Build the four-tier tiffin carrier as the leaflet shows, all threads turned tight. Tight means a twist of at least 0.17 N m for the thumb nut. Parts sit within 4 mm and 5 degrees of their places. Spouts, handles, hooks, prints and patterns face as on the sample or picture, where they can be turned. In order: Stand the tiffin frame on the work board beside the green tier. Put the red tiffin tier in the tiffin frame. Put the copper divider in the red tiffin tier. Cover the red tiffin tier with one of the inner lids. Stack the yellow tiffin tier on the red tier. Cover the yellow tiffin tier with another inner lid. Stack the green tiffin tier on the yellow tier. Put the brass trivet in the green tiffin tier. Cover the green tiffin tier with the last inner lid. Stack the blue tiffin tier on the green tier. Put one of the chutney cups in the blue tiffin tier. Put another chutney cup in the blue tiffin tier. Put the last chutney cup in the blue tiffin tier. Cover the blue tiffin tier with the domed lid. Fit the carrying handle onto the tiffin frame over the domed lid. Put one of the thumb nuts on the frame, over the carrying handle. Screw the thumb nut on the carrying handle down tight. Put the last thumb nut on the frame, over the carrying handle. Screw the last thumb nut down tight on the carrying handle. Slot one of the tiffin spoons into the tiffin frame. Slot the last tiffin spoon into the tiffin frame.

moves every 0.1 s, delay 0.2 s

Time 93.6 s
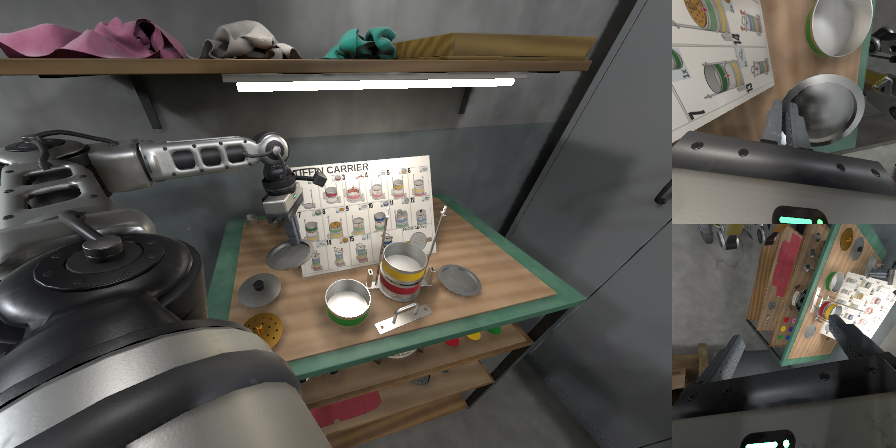C535 R577522210475585546434450556110e591526133 L481584352514598488487490401007e411528321 E549535

L546482478500497500500
L547483480500497501500e539504528
Re499500498 L548485482500497502500e546501527
L550489486501497502500e553501526
L551493491502496503500e557501522
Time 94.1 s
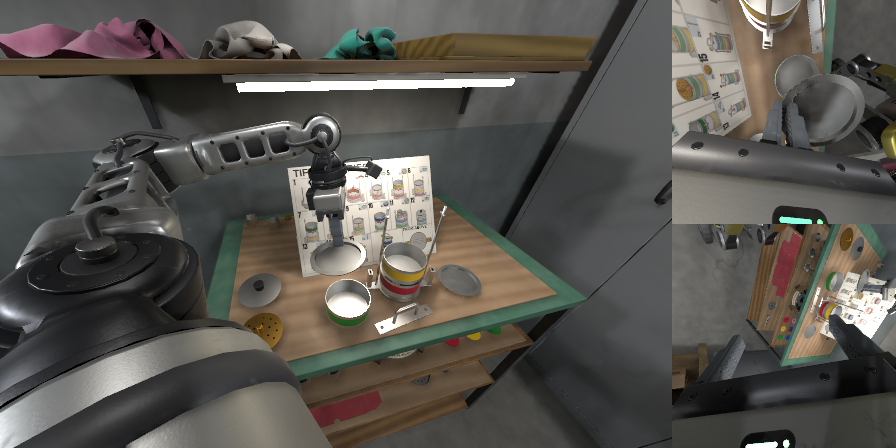C535 R577522210475585546434450556110e591527133 L506575339514598489493490401007e428533335 E549536

L551502497503496505500e560499517
L549511501504497506500
L541520504505497505500
L531526505505497505500
L519523505503497503500
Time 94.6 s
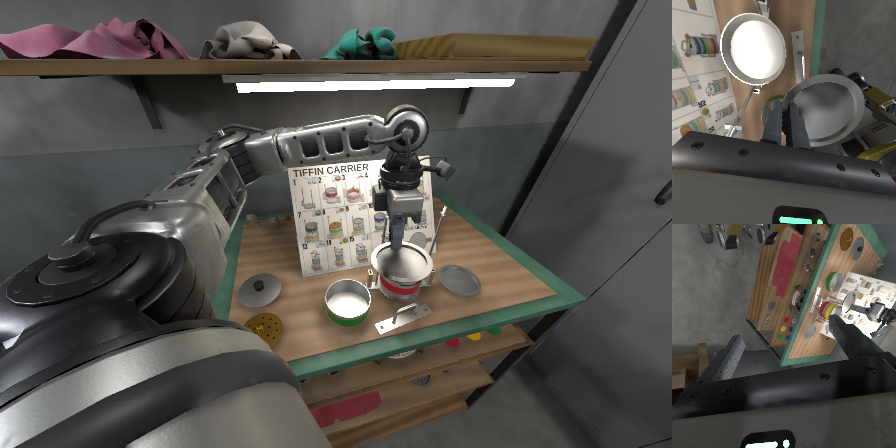C535 R577522210475585546434450556110e591526133 L534573335506600495500495400007e461532345 E549535

L510515503502498502500
L504507501
hold
hold
L499500501
